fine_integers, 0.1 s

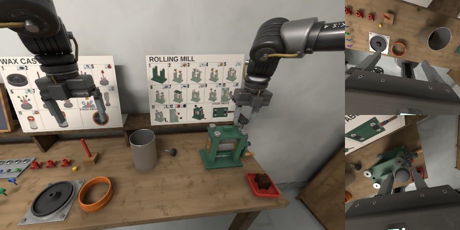R 535 -328 219, 0 0 -100, -15 -99 0, 48. L 486 227 293, 0 0 -100, 0 -100 0, 110. Base. Camera 140 -9 498, 85 -8 -52, -10 -100 0
53465,-32772,21877,31324,-2304,16,4841,48605,22685,29253,31414,3,-8,11000,0,0,0

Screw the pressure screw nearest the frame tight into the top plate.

53454,-32776,21954,30672,6789,18,4841,48588,22687,29265,31412,9,-6,11000,1,2,-1
